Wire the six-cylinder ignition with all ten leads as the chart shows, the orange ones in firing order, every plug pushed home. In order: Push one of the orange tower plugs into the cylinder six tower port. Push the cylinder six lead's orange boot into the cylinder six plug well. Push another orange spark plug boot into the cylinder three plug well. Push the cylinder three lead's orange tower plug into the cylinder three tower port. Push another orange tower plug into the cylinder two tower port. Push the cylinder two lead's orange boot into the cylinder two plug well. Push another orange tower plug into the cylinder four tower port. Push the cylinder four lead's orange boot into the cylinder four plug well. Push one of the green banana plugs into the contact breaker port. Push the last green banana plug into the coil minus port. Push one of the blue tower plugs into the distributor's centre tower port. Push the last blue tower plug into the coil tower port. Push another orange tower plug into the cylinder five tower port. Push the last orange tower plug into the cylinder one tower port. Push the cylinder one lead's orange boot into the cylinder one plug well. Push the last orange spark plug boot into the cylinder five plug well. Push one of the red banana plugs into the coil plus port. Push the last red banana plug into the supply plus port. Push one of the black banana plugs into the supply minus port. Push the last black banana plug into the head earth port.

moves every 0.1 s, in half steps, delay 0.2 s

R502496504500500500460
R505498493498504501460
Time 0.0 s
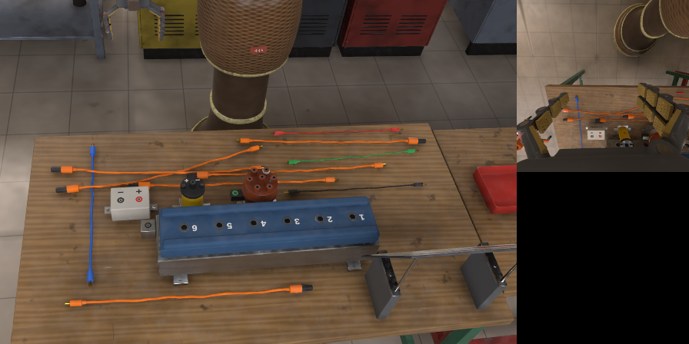C551 R440781595501600501598499519132e493638648

R509502478496512502460
R514510453496522502500
R519516428494534505500
R526524404490546507460
R532526385487554506460
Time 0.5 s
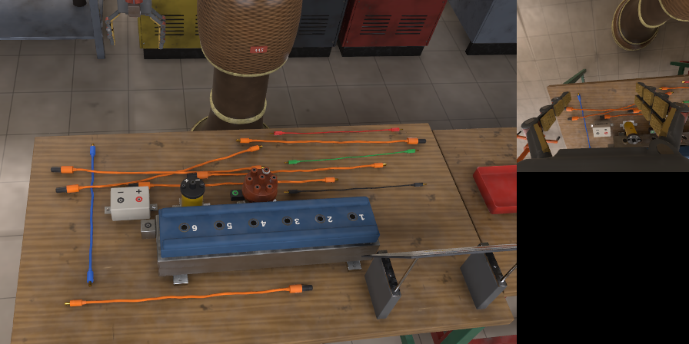C551 R442782587499600499600501506123e493639645

R535528377487558506460
R534528376488560508460
R534528376487560509460
R534528376486558507460
R535528375486558507500
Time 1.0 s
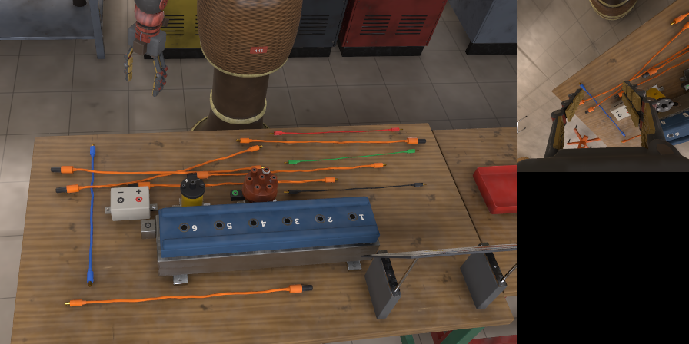C551 R451791555489599494588507454077e495648627

R534530376487560509500
R534530376487560509500
R534528376486560507500
R531524384487556509500
R527522399488548508500
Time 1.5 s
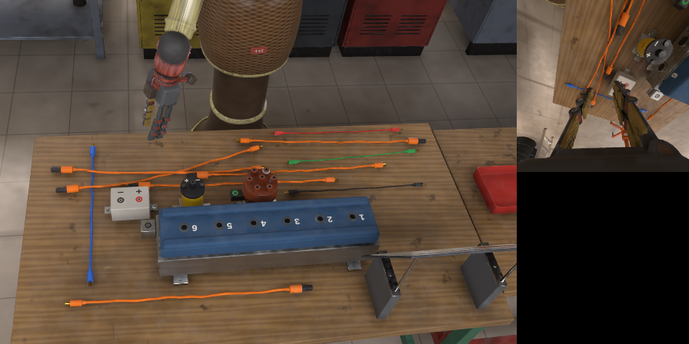C551 R459800523478597493554506416042e501665605

R520516425489536505500
R514508453491524504500
R508500476495514503500
hold
hold
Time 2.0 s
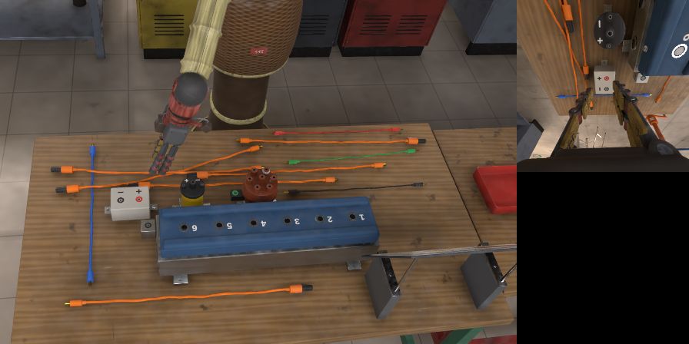C551 R466806498470595496515501401042e507684590

hold
R501498502498500501500
hold
hold
R502494504 B502498500
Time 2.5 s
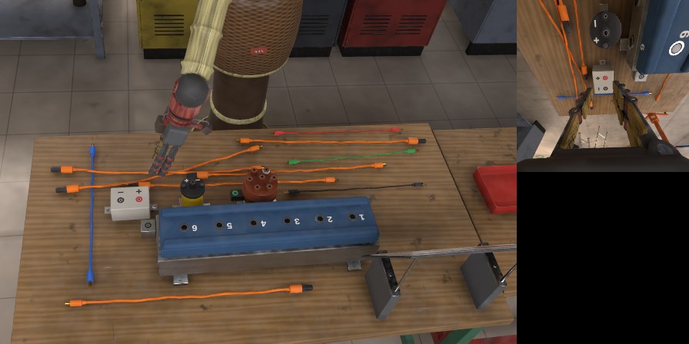C551 R466806497469595496513500401042e507686589

B506495500
B509493500
B512490500
B516486500
B520484500
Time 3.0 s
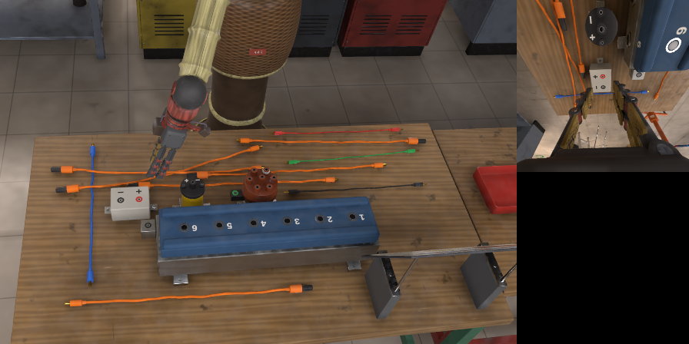C551 R464806494469595496514500401042e506686586

B523482500
B525479500
B527477500
B529476500
B532474500
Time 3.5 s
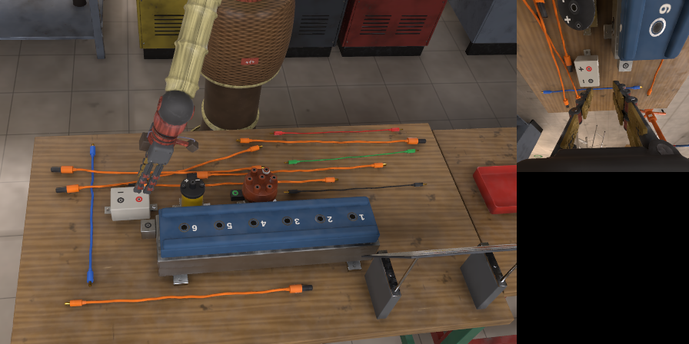C551 R456806480469595496514500401042e499686574

B533472500
B534472500
B535472500
B535471499
B534471499
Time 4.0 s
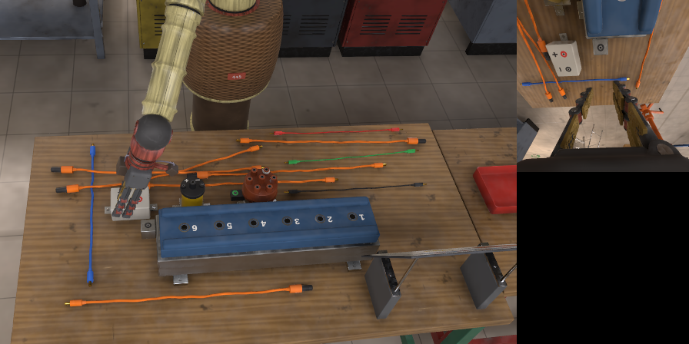C551 R445806460469595496514500401042e488686554

B534472500
B533473500
B532474500
B530475500
B528476500
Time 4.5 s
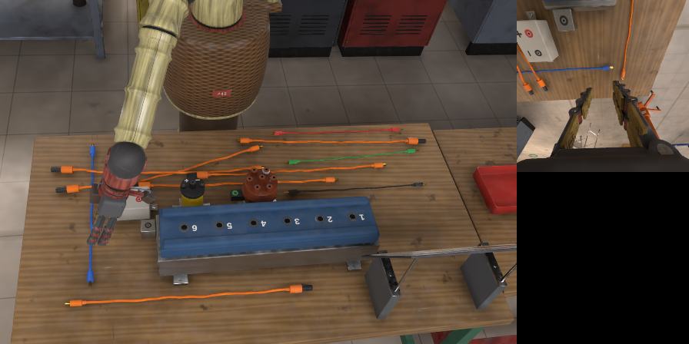C551 R433806439469595496513500401042e476685533

B526479500
B523481500
B520483500
B517486500
B513489500
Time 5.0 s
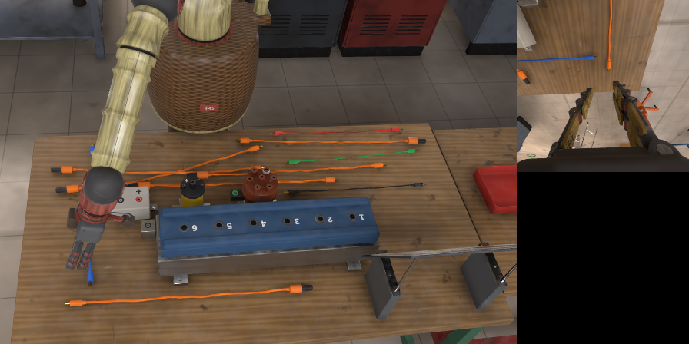C551 R425806423469595496513500401042e467685516

B510492500
B506495500
hold
hold
hold
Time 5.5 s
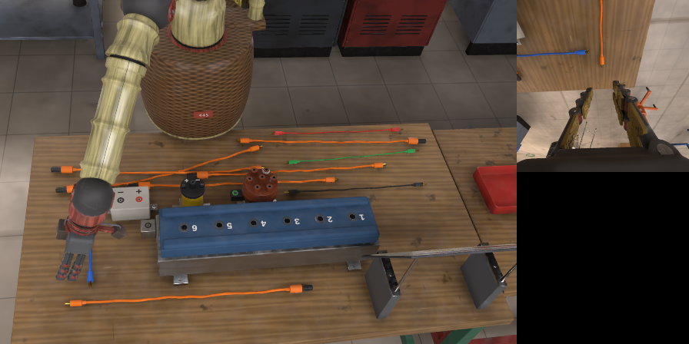C551 R421806417469595496513500401042e463685509

hold
hold
hold
hold
hold
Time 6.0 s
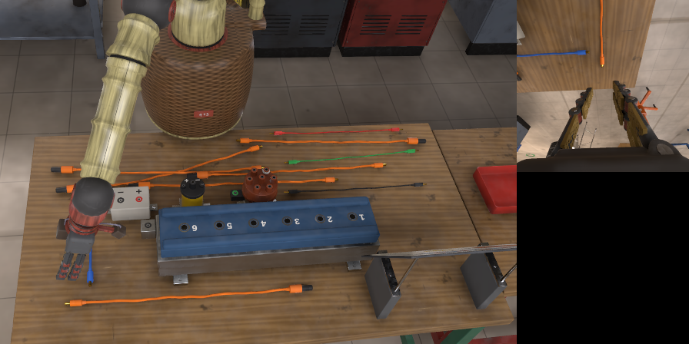C551 R421806417469595496513500401042e463686509

R503508505
R504526503
R505550502
R505568502
R506586504
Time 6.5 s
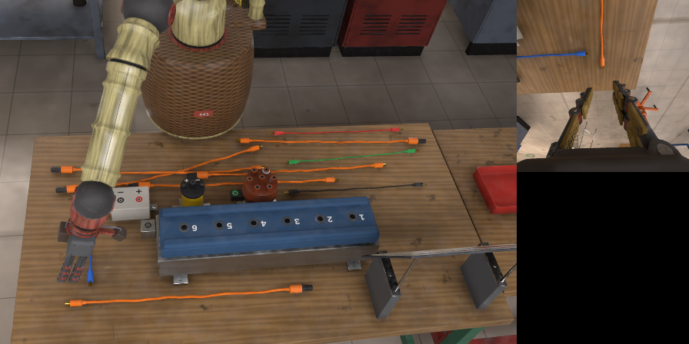C551 R421811417469595496513500401042e462687508

R508594503
R508590503
R506578504
R504560503
R502544504
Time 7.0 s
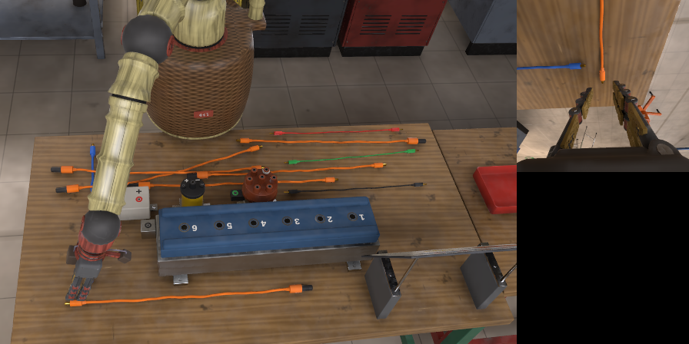C551 R422835417469595497513501401042e462704503

R502528504
R502514504
R504502503
R504498503500498500500
R502496504
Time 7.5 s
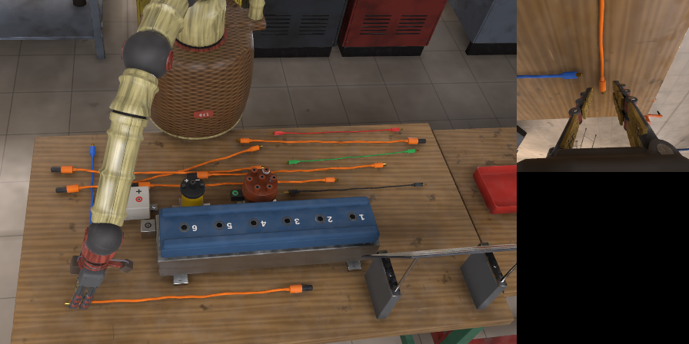C551 R423845417469595496513500401042e462713501

hold
hold
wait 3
R503492505
hold
hold
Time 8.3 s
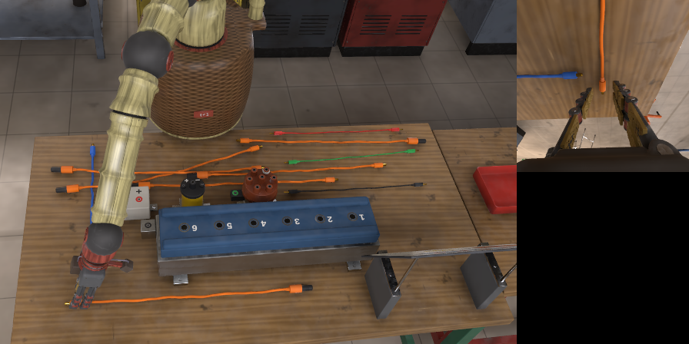C551 R423845417469595496514500401042e462713501

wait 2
R502496504500500500482
R502500504499502498500
R499504503499504498500
R499506503501504497500
R499506503501502497500
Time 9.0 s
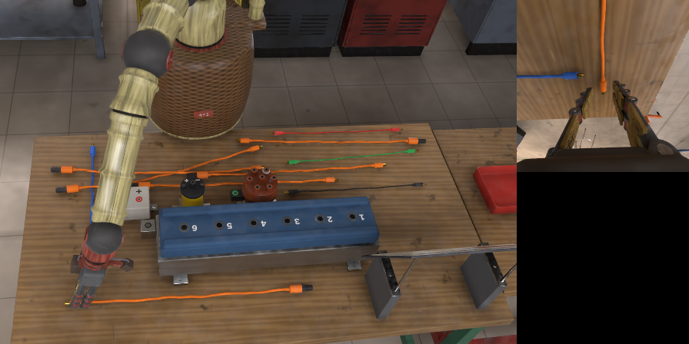C551 R423845417470595496514500401042e462713501

R499506503499502498500
R499504503499504498500
R501504502499502498500
R502506504
R502508504
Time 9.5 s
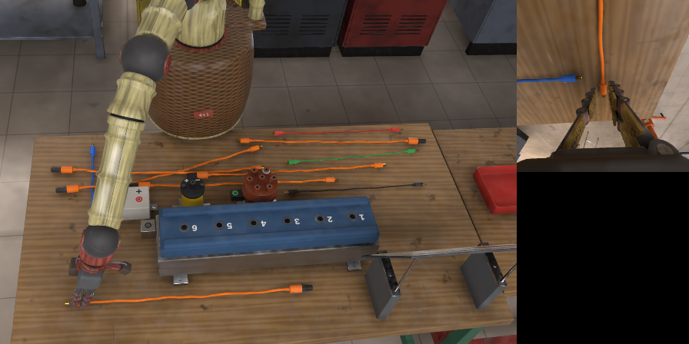C551 R422848417472596497511500401024e460716501

R502506504
R502506504
R502506504
R502506504
R501504502
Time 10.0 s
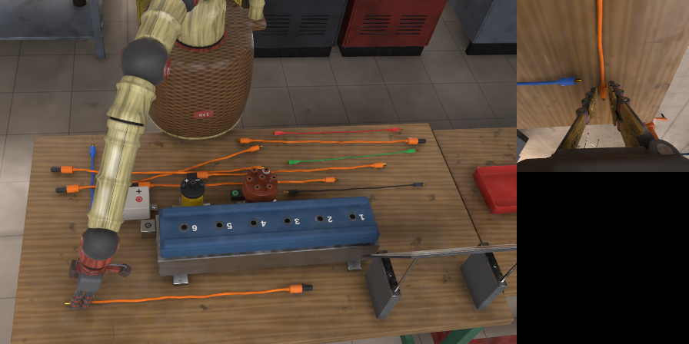C551 R422851417472596497510500401024e460718500

R501506502
R501506502
R502506504
R502506504
R502496504
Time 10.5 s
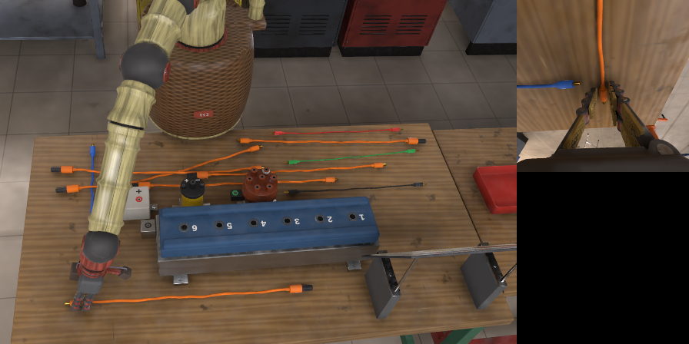C551 R422854417472596497510500401024e460721500

hold
hold
hold
hold
hold
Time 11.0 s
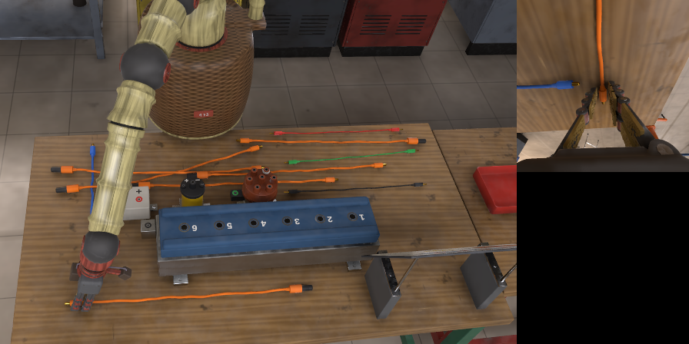C551 R422854417473596497510500401024e460721500

hold
R500498504500500500476
hold
hold
hold
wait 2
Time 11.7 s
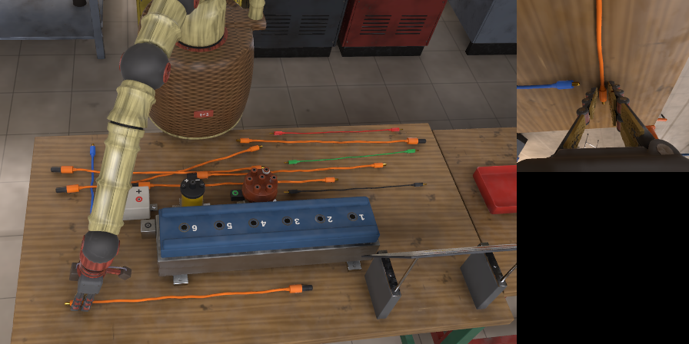C551 R422854417473596497510500401023e460721500

hold
hold
hold
hold
R502492504
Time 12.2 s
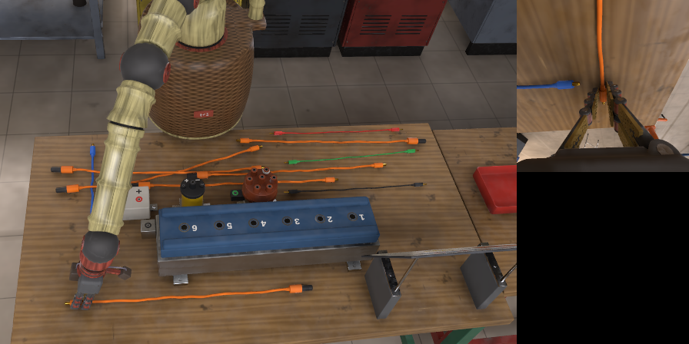C551 R422854417473596497510500401015e460721500

R502486504
R501478506
R502472513499500498500
R500468527500500496500
R497464539501500493500
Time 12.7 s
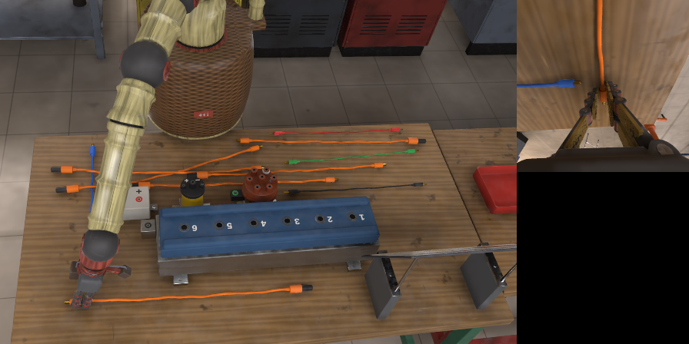C551 R422853417473596497510500401015e460719500

R496460554502500490500
R497458569503500487500
R495456583503502483500
R495456597504500480500
R494458613505500479500
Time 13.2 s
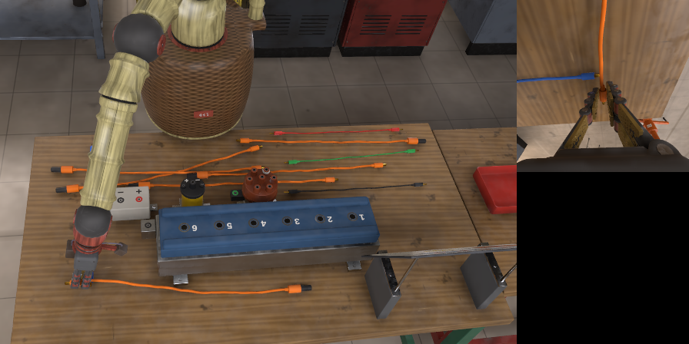C551 R421843429479598497511499401015e456703506

R493460624506500477500
R495462628505500475500
R499462626504500473500
R509462616506500472500
R523458603505500470500
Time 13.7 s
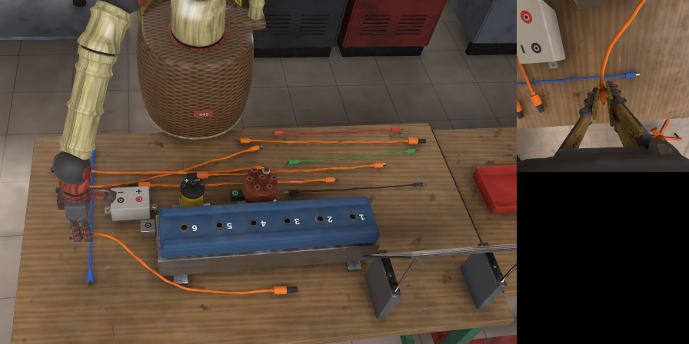C551 R419834456497600499511499401015e447681521

R541456587505498470500
R556452575506498468500
R573452562507498465500
R586450546504498464500
R603450531506498463500
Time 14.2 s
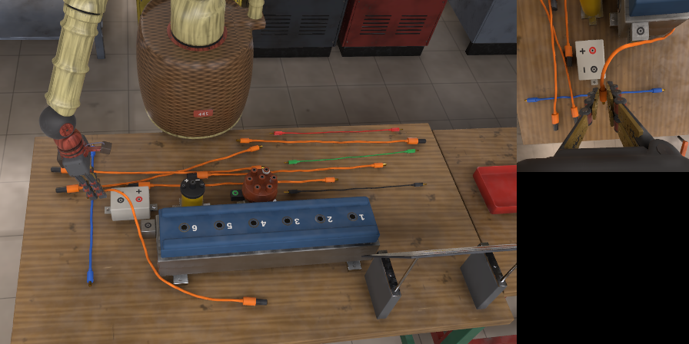C551 R427822486525597503511500401015e441668535

R616450518505500462500
R628454510504500460500
R632456505504498460500
R636460503503498458500
R636466503503500458500
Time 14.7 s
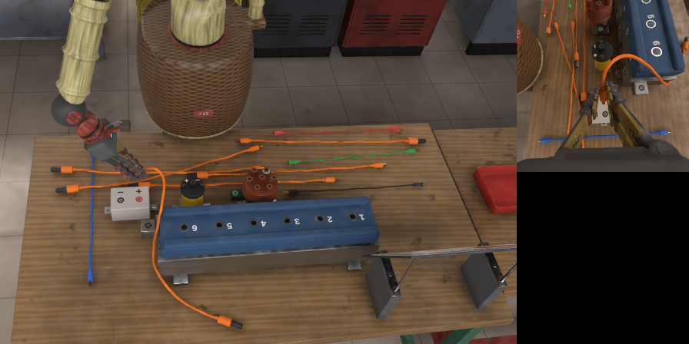C551 R455810493554584507511501401015e446663538

R636474503503500458500
R636482503503500461500
R633490502503500462500
R627496503502500463500
R614504503502502468500
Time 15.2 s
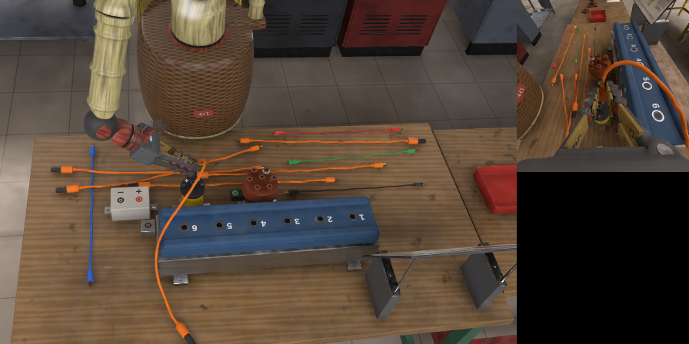C551 R491802494580559511513501401015e454667531

R603510504502502472500
R589514504502500477500
R575516502502500481500
R560516503500502487500
R546514506500502491500
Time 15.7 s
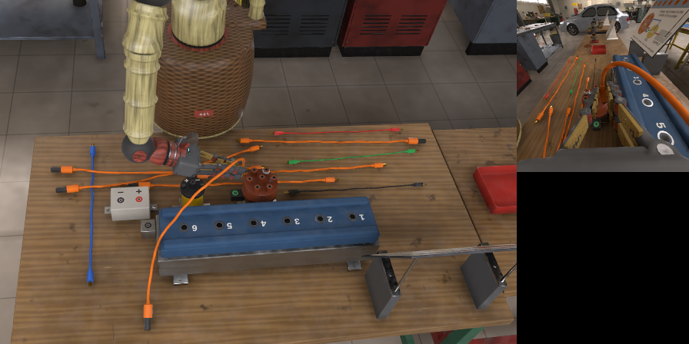C551 R518804495592537513514501401015e464681520

R530512505
R520510504
R513506503
R508502503
hold
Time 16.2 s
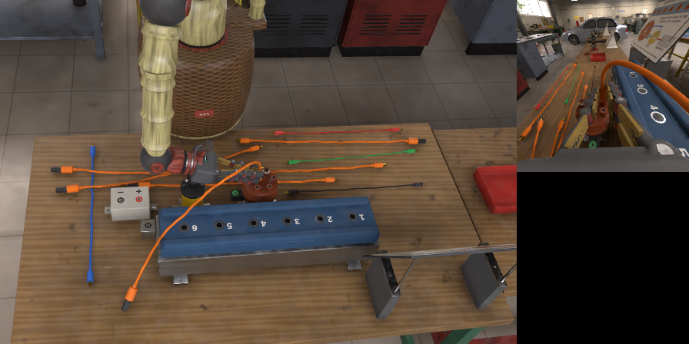C551 R531809495595529513514501401015e470688516

hold
hold
R501498502
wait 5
R499498503
hold
hold
hold
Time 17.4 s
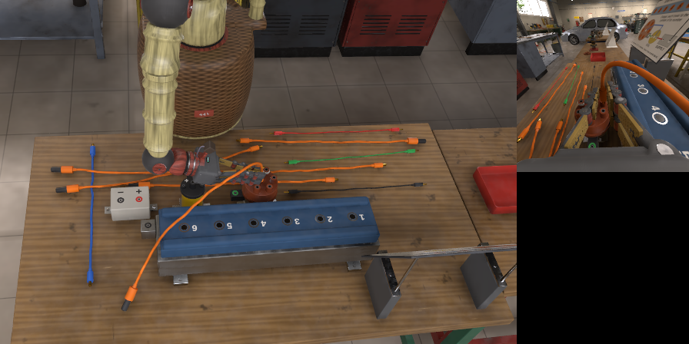C551 R532809495595529513513501401015e471688515

R499500503
R497502504
R496506502499500503500
R496506502
R497506504499500503500
R497506504497500504500
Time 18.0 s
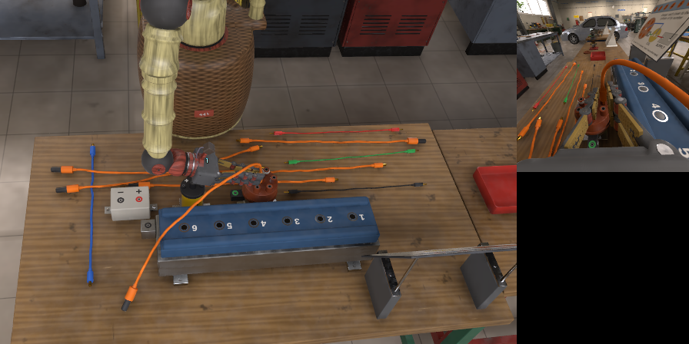C551 R532811495595530513513501401015e470689515

R496506502
R496506502500500504500
R497506504
R502504504
R504504503
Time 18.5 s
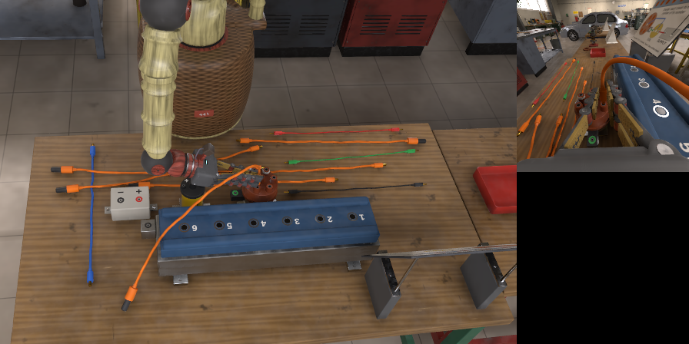C551 R531813495594533513513500401015e470690515

R504502503
R502504504
R502506504
R501508502
R501508502
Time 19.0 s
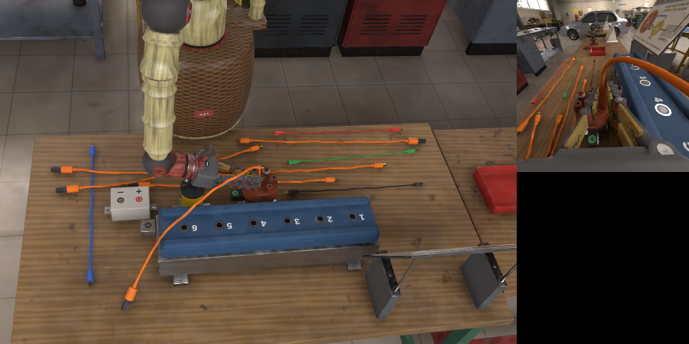C551 R531815496594533513513500401015e470691515

R501510502
R501510502
R501510502
R501512502
R501512502
